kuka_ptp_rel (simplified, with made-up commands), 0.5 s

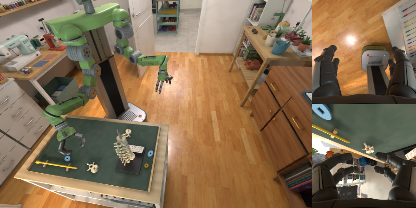R joints 63 -12 53 76 64 -107 -98, 419 -583 114, 63 -15 -76, 24 97 1, 48, tips 18 -32 131, 18 32 131, -18 31 131, -18 -32 130. L joints 0 -28 91 47 55 -142 145, 469 195 94, 0 0 -100, 0 -100 0, 126, tips 18 74 147, 18 -74 147, -18 -74 147, -18 74 147. Torso joints 623. Base. Camera 1051 -551 877, -47 51 -72, 77 63 -6

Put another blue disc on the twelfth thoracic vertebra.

R: PTP_REL {A1 10.83, A2 13.47, A3 -11.97, A4 -14.17, A5 4.63, A6 3.37, A7 -20.79}
L: PTP_REL {A1 0.08, A2 0.09, A3 -0.08, A4 -0.04, A5 0.02, A6 0.03, A7 -0.09}
